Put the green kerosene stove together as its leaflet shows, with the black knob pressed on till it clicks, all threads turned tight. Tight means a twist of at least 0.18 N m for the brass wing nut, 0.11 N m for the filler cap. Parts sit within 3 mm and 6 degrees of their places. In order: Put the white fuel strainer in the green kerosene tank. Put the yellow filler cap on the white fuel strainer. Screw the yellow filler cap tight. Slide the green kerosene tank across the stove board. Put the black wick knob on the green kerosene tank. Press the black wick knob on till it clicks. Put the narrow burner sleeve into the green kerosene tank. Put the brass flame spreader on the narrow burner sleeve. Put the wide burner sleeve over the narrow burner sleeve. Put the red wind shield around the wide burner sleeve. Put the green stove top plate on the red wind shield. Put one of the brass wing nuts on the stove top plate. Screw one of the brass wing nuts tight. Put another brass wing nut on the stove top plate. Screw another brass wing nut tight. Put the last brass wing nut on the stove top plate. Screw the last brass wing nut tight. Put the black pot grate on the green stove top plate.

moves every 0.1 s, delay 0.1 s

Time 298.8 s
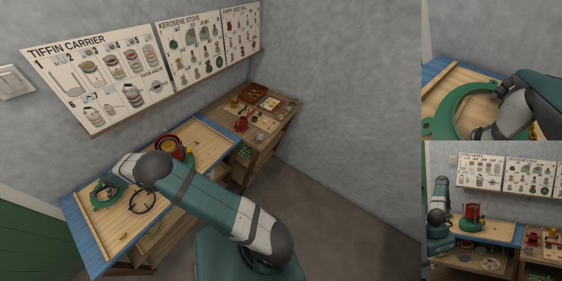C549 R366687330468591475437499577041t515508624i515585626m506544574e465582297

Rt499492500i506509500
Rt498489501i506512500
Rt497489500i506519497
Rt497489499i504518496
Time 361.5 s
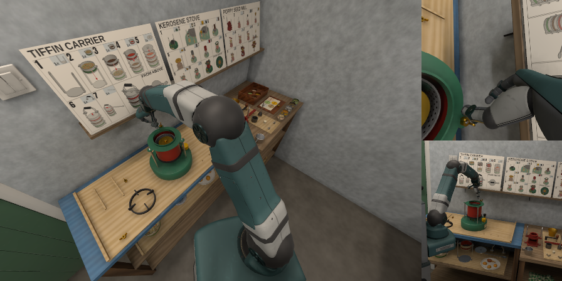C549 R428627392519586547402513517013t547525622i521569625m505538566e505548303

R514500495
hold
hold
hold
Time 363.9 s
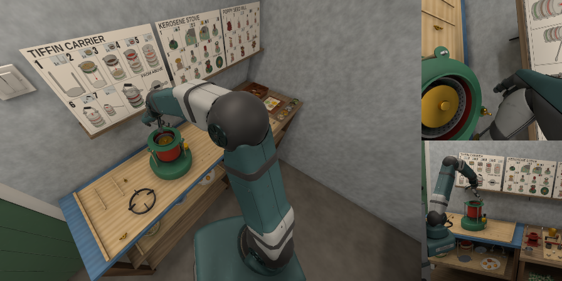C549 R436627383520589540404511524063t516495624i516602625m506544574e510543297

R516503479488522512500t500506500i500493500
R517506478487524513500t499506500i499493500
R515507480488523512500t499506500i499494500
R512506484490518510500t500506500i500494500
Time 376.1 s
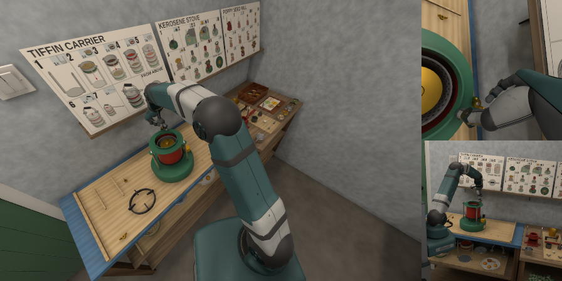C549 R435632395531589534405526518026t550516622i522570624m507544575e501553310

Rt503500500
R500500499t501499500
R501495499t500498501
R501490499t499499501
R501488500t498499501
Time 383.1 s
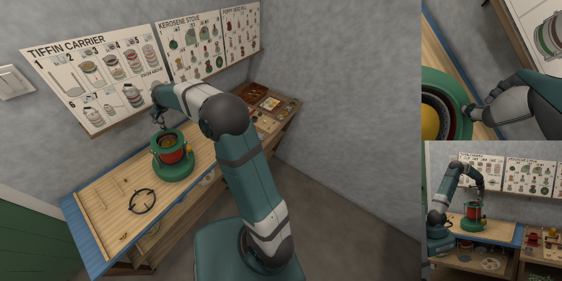C549 R437633395523596516414512550016t550526620i521569626m507544575e504552310

R500500502503478486500t502493499
R499499500503480489500t503494501
R498499499503484492500t499500503
R499499500502491496500t495504503
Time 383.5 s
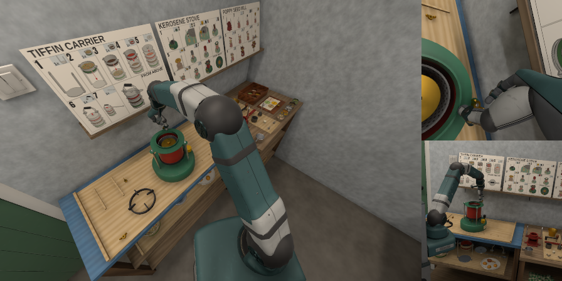C549 R437632396533590528407527525022t552519619i521569626m507544575e501554311

Rt494506502
R500500500
hold
hold
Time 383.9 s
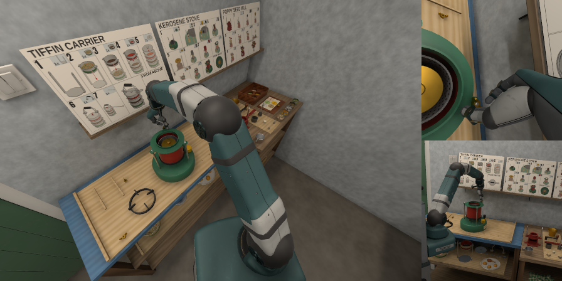C549 R437632396533589531406528520017t547525622i521569626m507544575e501554311

hold
Rt498515499i501493500
Rt498519497i501487497
Rt498520497i500486497
Rt499513497i499486495
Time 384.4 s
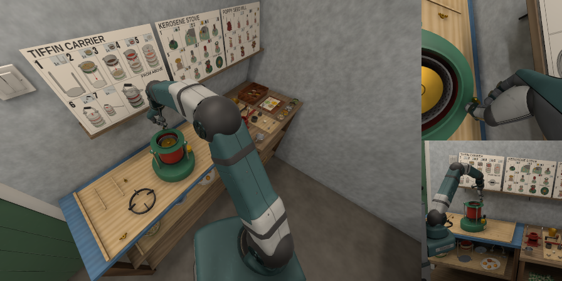C549 R437632396534589531406528520000t545538621i522560625m507544575e501554311

Rt497518495i499488496
Rt497523491i499488495
Rt497525489i499488495
Rt496527487i498486493
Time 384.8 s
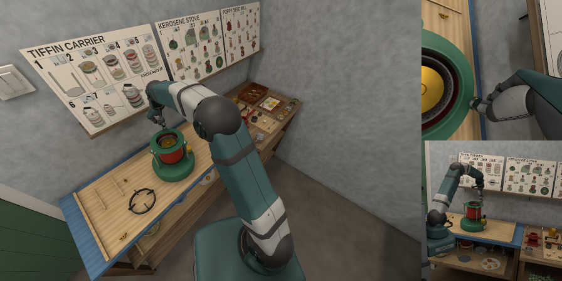C549 R437632396534589531406529520000t544542621i521554623m507544575e501554311

Rt496528486
Rt495528486
hold
hold
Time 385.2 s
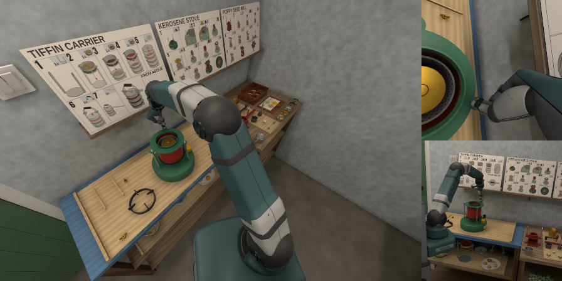C549 R437632396534589531406529519000t541544621i517554623m507544575e501554311

Rt505504497i500503499
Rt511486498i499507500
Rt511487498i499507500
Rt511486497i499507499
Rt505486499i500509500
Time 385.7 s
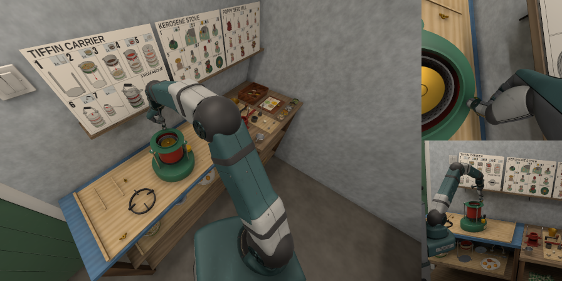C549 R437632396534589531406529520004t551533619i516561623m507544575e501554311

Rt498493502i502508502
Rt499491502
Rt502492501i502501502
Rt503495500
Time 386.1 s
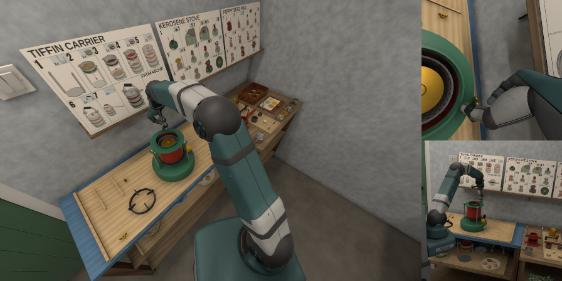C549 R437632396533589531406528520018t551524621i518569624m507544575e501554311

Rt503498500
Rt495504501i501500500
Rt494505501
R501500500499502501500t492507501i501500500
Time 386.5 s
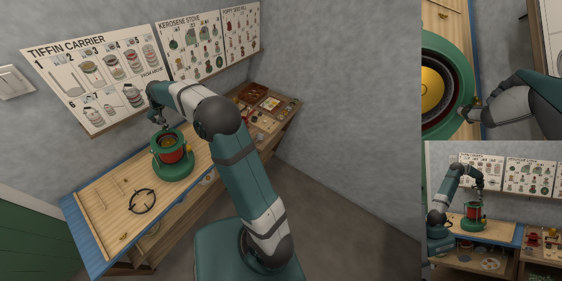C549 R437632396534589531406528520020t551522621i519568625m507544575e501554311

R502501501498511506500t494507500
R504501502496521511500t498503500i501500500
R505500502496524513500t501499500i501500501
R505500501496522512500
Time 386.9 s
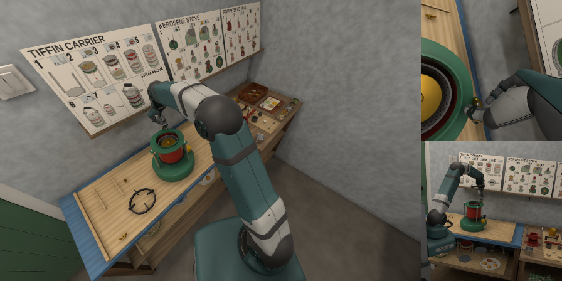C549 R438633396529593521410520538013t545528621i520568625m507544575e503553311

R503500500497513507500
R501500500499505503500
hold
hold
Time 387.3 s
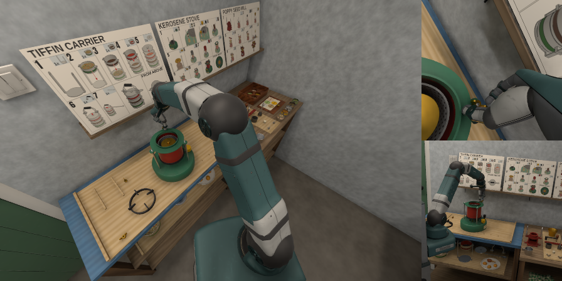C549 R439633396524596513416513552015t547526622i521569626m507544575e504552310

Rt499507501i500493500
Rt498519498i501487498
Rt498520497i501487497
Rt498517496i500486495
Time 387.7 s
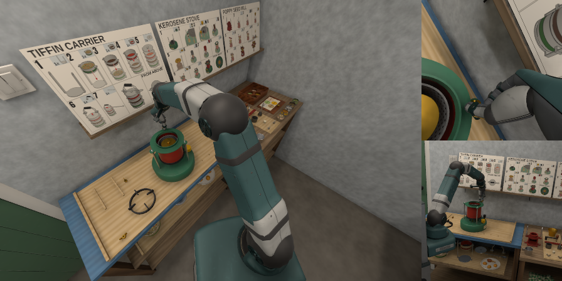C549 R439633396524596513416513552001t545536622i522560625m507544575e504552310

Rt497523492i499485494
Rt497526490
R500500500500500500500t497526489
R500500501
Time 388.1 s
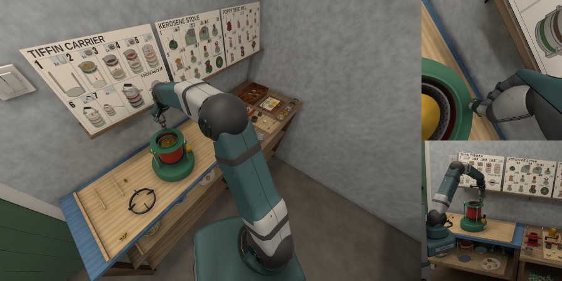C549 R438633396524596514415514551000t543539622i522559625m507544575e504552310

Rt497524490
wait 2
Rt512488497i500507500
Rt511490496i499507500
Rt511491495i499507499
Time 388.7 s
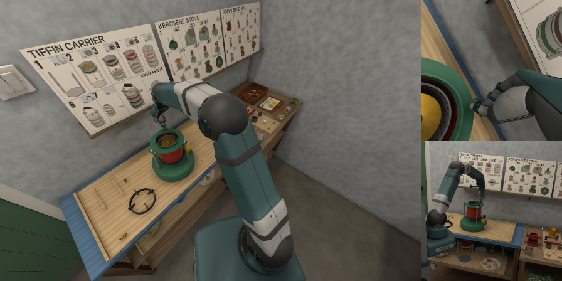C549 R438633396524596514415514551003t546535621i522561624m507544575e504552310

Rt508489496i499508499
Rt500493501i500505501
Rt496495503i500503501
Rt497495504i500500501
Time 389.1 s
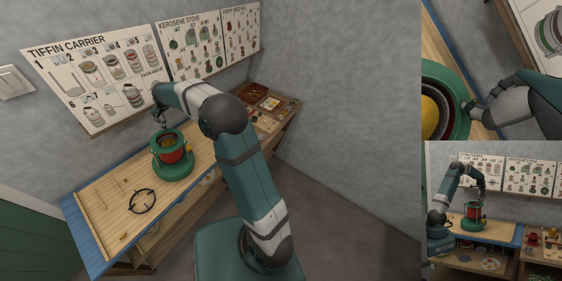C549 R438633396524596514415513552015t554527618i521570624m507544575e504552310

Rt498497503
Rt499497503
Rt498496503i500499500
Rt497495503
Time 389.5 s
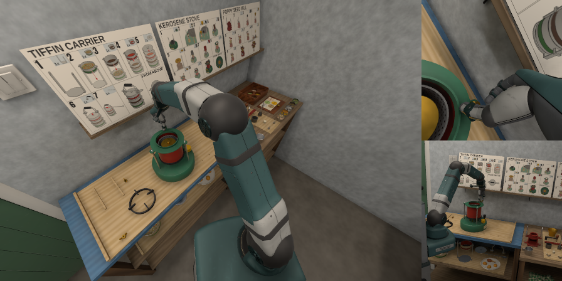C549 R438632396524596513416513552015t552526621i521569625m507544575e504552310

Rt495494502
R503502501t494494500
R504496501t494493499
R504489501501499500500t497494497
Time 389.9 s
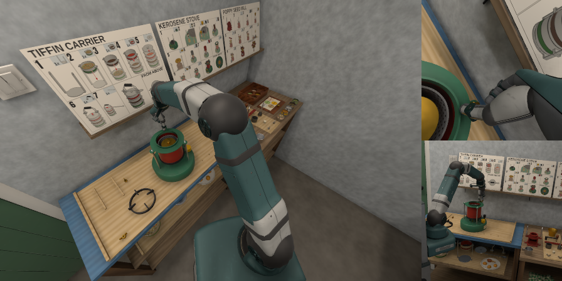C549 R439632396524596513416514552019t548523622i521569625m507544575e504551310

R502488501t500501499
Rt501504500
Rt501506502i500500501
hold
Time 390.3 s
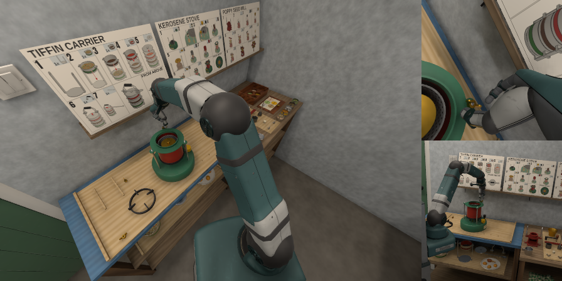C549 R439629396524596514415513551019t547522621i521569625m507544575e505551309

Rt486496503i495510500
Rt472477503i496523500
Rt477467502i495530500
Rt483474500i497524499
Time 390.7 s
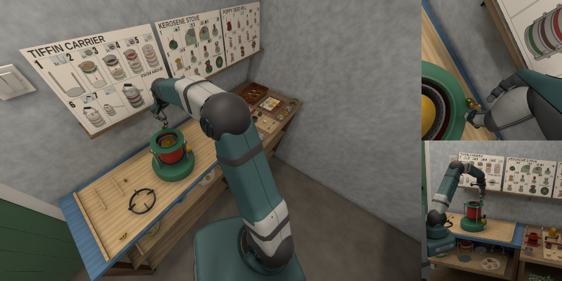C549 R439629396524596514415513551037t529512625i517584626m507544575e505551309

Rt491486498
Rt494492498i500506498
Ri500504499
hold
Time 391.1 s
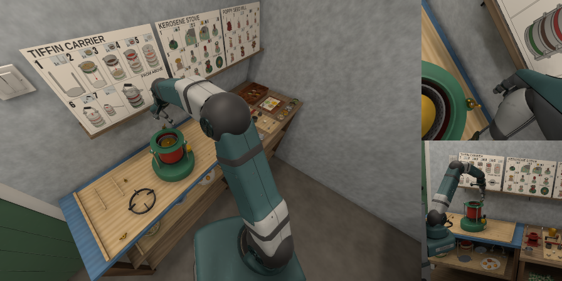C549 R439629396524596514415513551068t516490624i515603625m507544575e505551309

hold
hold
hold
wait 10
R498501488501497500500t500508502i500492502
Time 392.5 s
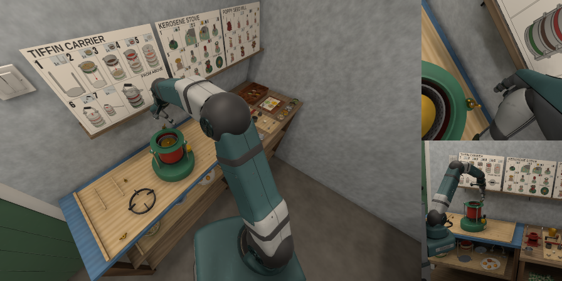C549 R439629396524596514415513551072t515488623i515606624m507544575e505551309

R494502474501495500500t500517502i500483502
R489501458502492500500i500484501
R486500448502490500500t500511500i500489500
R484499442503488500500t500508499i500490499
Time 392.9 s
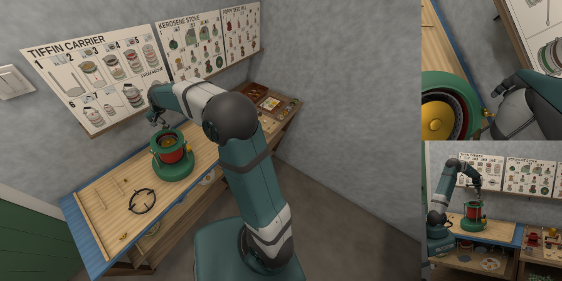C549 R435629381522596519410512542047t515504625i515588625m507544575e507545300

R482498440503487501500t500510499i500489500
R482498439502487501500t500510500i500495500
R482499438502487501500t500504500i500496500
R481503438502486501500t500503500
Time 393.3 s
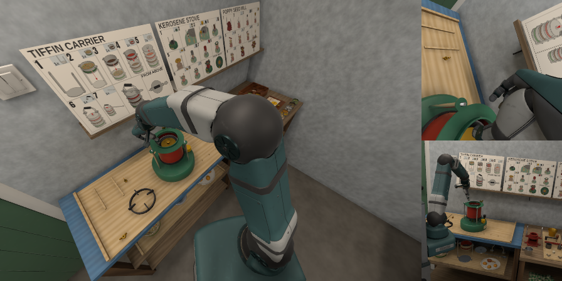C549 R429629357516595527404509525032t515514625i515579625m507544575e512539288

R481509439502486501500t500500499i500497500
R482517441502486501500t501511499i501488499m500500498
R483524443502486501500t500504500i500495500m500500499
R484532446502487502500t500500501i500502500
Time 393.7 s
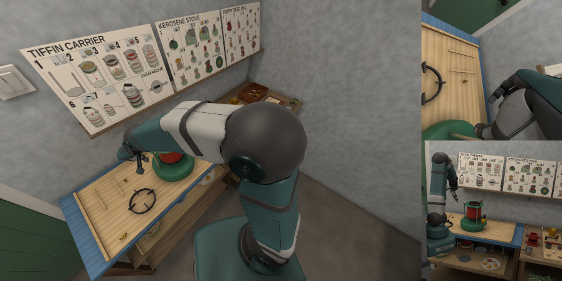C549 R422635333508594534400507505022t516520624i516570625m507544573e513537281

R485538449502487502500m500500501
R486541451502487502500i499505500
R486542451502487502500
R486542451502487502500
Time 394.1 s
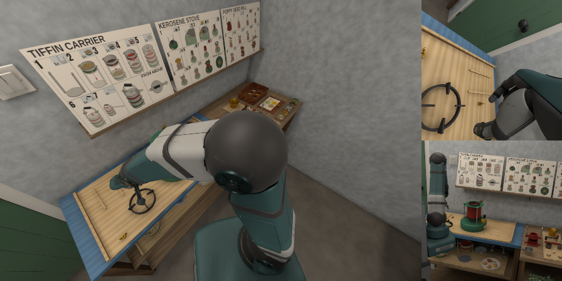C549 R416651314499593538401504486029t515517625i515577625m507544574e505540279

R486542452502487502500
R487542452502488503500
R487541452501488503500
R487539454501488502500
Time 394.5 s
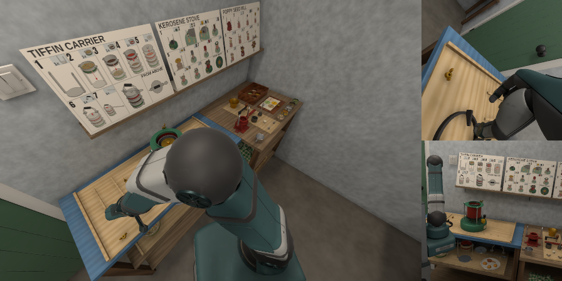C549 R410668295489591540405502469029t515517625i515577625m507544574e492546276

R489537457502489502500
R491529466501491502500
R494520476500494502500
R497510486500497501500
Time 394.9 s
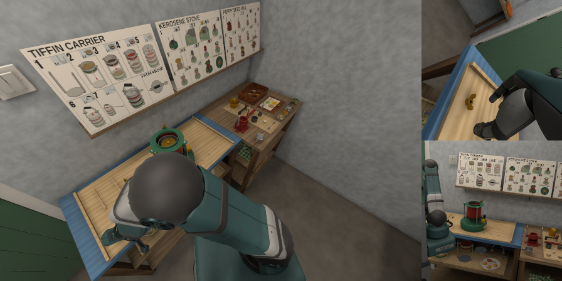C549 R407680281482590540410501457029t515517625i515577625m507544574e482553273

R499504494
hold
hold
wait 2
R509503497
